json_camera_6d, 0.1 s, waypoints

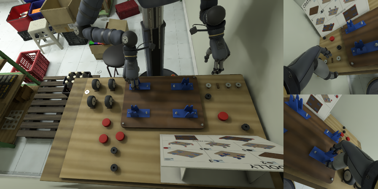R -27 -62 767, 10 51 86, -6 86 -51, 34, tips 14 24 126, 21 73 128, 4 73 129, -9 33 67, -19 34 61. L 339 -141 711, 11 48 87, -27 -83 49, 63, tips 15 -8 124, 21 -85 125, 4 -86 125, -9 -33 67, -20 -34 61. Camera 1548, -11 -50 -86
{"right": {"position": [-0.027, -0.062, 0.767], "rotation": [0.994, 0.000, -0.111, -0.057, 0.861, -0.506], "gripper": 0.034, "thumb": [0.014, 0.024, 0.126], "index": [0.021, 0.073, 0.128], "middle": [0.004, 0.073, 0.129], "ring": [-0.009, 0.033, 0.067], "little": [-0.019, 0.034, 0.061]}, "left": {"position": [0.339, -0.141, 0.711], "rotation": [-0.956, 0.290, -0.041, -0.272, -0.828, 0.490], "gripper": 0.063, "thumb": [0.015, -0.008, 0.124], "index": [0.021, -0.085, 0.125], "middle": [0.004, -0.086, 0.125], "ring": [-0.009, -0.033, 0.067], "little": [-0.020, -0.034, 0.061]}}

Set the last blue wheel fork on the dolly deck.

{"right": {"position": [-0.027, -0.058, 0.774], "rotation": [0.993, -0.013, -0.113, -0.046, 0.865, -0.499], "gripper": 0.020, "thumb": [0.017, 0.064, 0.112], "index": [0.021, 0.054, 0.124], "middle": [0.004, 0.054, 0.123], "ring": [-0.009, 0.033, 0.067], "little": [-0.019, 0.034, 0.061]}, "left": {"position": [0.339, -0.141, 0.711], "rotation": [-0.957, 0.288, -0.039, -0.269, -0.829, 0.490], "gripper": 0.063, "thumb": [0.015, -0.007, 0.125], "index": [0.021, -0.086, 0.125], "middle": [0.004, -0.086, 0.125], "ring": [-0.009, -0.033, 0.067], "little": [-0.019, -0.034, 0.061]}}
